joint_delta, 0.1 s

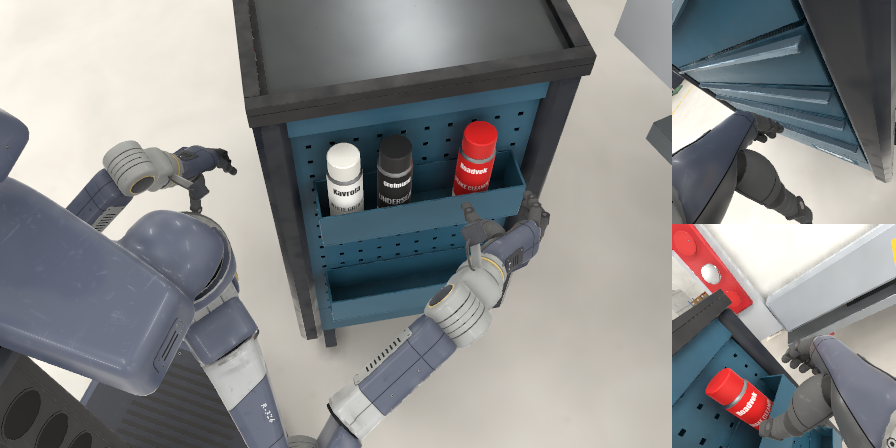R joints -58 -49 105 101 83 -40 46, 419 -542 851, 84 42 -35, 45 -89 0, 80, tips 15 -1 125, 21 94 126, 4 94 126, -13 94 122, -27 94 107. L joints -40 12 -4 114 -19 -91 30, 397 -25 695, 4 -5 -100, -99 15 -4, 96, tips 15 12 123, 21 -106 124, 4 -106 125, -13 -107 122, -28 -104 102. Torso joints 380. Camera -208 -549 1717, 50 23 -84, 34 -94 -5

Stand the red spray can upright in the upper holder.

R518496509495535482469501t500499500i500501500m500501500r500500500l499501500
